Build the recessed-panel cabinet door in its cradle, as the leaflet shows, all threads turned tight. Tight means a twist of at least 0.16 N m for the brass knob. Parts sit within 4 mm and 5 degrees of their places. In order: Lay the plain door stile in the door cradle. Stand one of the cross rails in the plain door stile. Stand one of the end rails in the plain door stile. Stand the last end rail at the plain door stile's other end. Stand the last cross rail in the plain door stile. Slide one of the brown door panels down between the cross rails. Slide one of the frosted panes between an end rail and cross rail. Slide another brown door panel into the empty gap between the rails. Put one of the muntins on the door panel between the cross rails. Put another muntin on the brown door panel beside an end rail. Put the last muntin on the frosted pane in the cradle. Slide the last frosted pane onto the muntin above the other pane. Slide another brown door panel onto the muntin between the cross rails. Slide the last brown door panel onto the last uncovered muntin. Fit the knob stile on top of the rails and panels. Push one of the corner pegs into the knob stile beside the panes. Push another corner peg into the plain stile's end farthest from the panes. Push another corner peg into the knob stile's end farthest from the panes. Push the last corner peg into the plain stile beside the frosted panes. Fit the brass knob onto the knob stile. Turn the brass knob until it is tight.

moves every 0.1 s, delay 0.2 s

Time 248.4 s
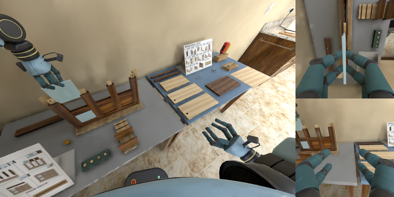C550 R575610300442510581581507558060t519462631i519538631m481538631r481462631e615533279 L395577336499600502546502411000t519507630i519491630m481492630r481508629e383533260

L500531498t500489495i500517491m500517491r500488494
L500531499i500516492m500516492r500489495
L500528499t500489495m500515492
L500524499i500515492r500489495e499506500
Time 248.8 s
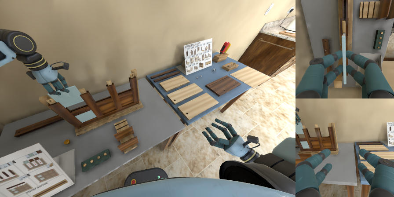C550 R575610300442510581581507558060t519462631i519538631m481538631r481462631e615533279 L395587336499600502546502411001t519507631i519490630m481492630r481509630e382537259

L500518499e500503501
L500514499e500503501
L500510498t500490496i500515493m500514493r500490496e500502501
L500507499
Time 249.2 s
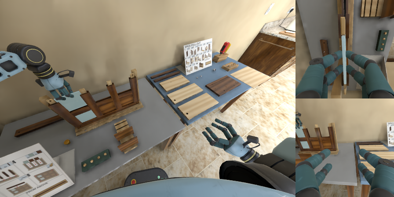C550 R575610300442510581581507558060t519462631i519538631m481538631r481462631e615533279 L395596336499600502546502411001t519507631i519490630m481492630r481509630e381539259

L500505499
hold
hold
hold
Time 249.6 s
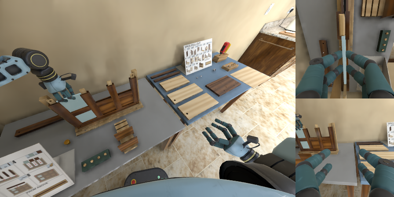C550 R575610300442510581581507558060t519462631i519538631m481538631r481462631e615533279 L395600336499600502546502411001t519507631i519490630m481492630r481509630e381540259

L500501499
hold
hold
L500499499
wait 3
